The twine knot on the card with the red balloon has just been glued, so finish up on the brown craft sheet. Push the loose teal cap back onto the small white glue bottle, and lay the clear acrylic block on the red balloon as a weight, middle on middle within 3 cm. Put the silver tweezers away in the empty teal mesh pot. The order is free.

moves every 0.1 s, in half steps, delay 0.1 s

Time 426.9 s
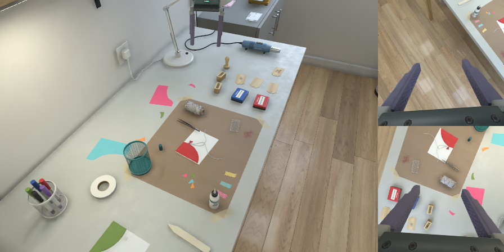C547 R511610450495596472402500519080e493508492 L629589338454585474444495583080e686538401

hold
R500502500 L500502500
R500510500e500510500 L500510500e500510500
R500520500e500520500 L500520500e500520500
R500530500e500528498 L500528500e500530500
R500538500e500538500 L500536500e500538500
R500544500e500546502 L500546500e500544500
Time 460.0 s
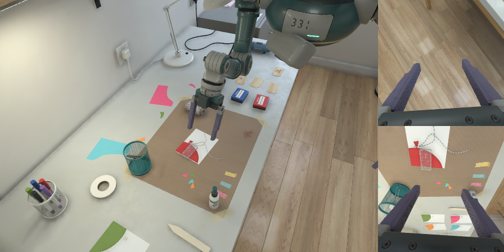C547 R505655388479593471582500442080e542627447 L629650338454585474444495583080e686599401

hold
hold
hold
hold
hold
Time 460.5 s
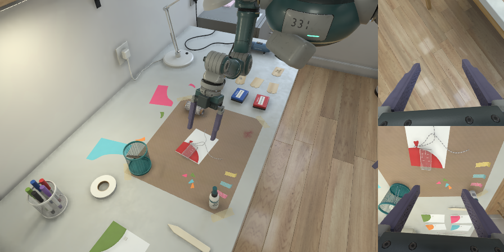C547 R505655388479593471582500442080e542627447 L629650338454585474444495583080e686599401

hold
hold
hold
hold
hold
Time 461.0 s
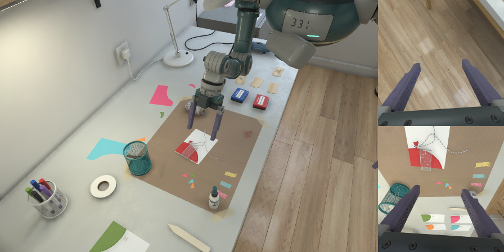C547 R505655388479593471582500442080e542627447 L629650338454585474444495583080e686599401

hold
hold
hold
hold
hold
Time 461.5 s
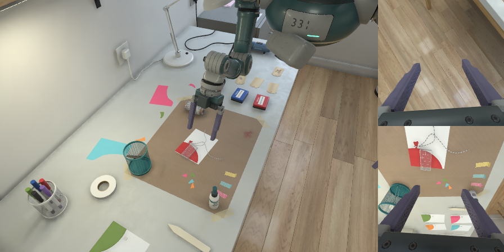C547 R505655388479593471582500442080e542627447 L629650338454585474444495583080e686599401

hold
hold
hold
hold
hold
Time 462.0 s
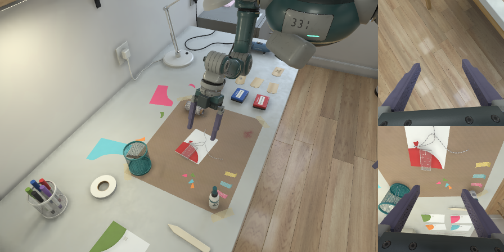C547 R505655388479593471582500442080e542627447 L629650338454585474444495583080e686599401

done
